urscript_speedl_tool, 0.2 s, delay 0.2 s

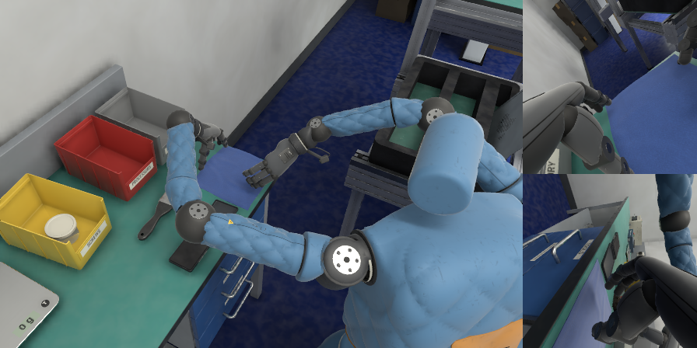R 24 930 856, -65 72 26, -47 -10 -88, 55, tips 17 11 124, 27 82 125, 6 83 124, -16 83 121. L -118 929 936, 0 100 1, -47 1 -88, 96, tips 17 12 122, 29 -105 124, 6 -106 125, -18 -107 121. Camera 978, 3 73 68, 100 -3 0

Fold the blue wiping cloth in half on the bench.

speedl(in_tool([0.036, -0.005, 0.025, 0.03, -0.04, 0.03]), a=5) # right
rq_move(108) # right
set_thumb([0.000, 0.000, 0.000]) # right
set_index([0.000, 0.000, 0.000]) # right
set_middle([0.000, 0.000, 0.000]) # right
set_ring([0.000, 0.000, 0.000]) # right
speedl(in_tool([-0.002, 0.000, 0.042, 0.00, 0.00, 0.02]), a=5) # left
rq_move(59) # left
set_thumb([0.000, -0.058, 0.003]) # left
set_index([-0.002, 0.050, 0.004]) # left
set_middle([0.000, 0.049, 0.000]) # left
set_ring([0.006, 0.046, 0.000]) # left
